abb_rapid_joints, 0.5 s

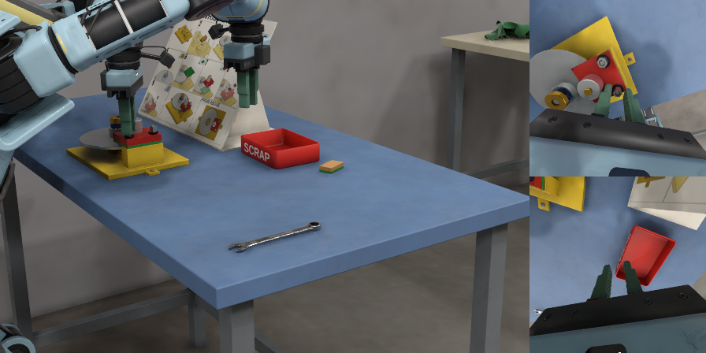R joints 146 24 -119 84 -62 78 110, 568 -149 132, -1 0 -100, 87 50 -1, 22. L joints 121 3 -85 110 94 -95 -110, 341 -59 93, 0 1 -100, -60 -80 -1, 22. Torso joints 382. Base. Camera -326 -1636 533, 50 81 -31, 84 -54 -2
T_ROB_R: MoveAbsJ [146.2,24.0,-119.0,83.6,-62.5,77.9,110.0], vmax, fine, tool0;
T_ROB_R: g_MoveTo 22.5;
T_ROB_L: MoveAbsJ [121.1,3.2,-85.0,110.1,93.7,-94.5,-109.8], vmax, fine, tool0;
T_ROB_L: g_MoveTo 22.0;
Set_torso [381.7];
Set_base [0.0,0.0,0.0];

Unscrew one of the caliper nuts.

T_ROB_R: MoveAbsJ [146.1,24.0,-119.1,83.6,-62.5,77.8,110.0], vmax, fine, tool0;
T_ROB_L: MoveAbsJ [120.5,3.2,-84.8,110.1,93.4,-94.8,-133.4], vmax, fine, tool0;
Set_torso [382.6];
Set_base [-0.1,0.0,0.0];
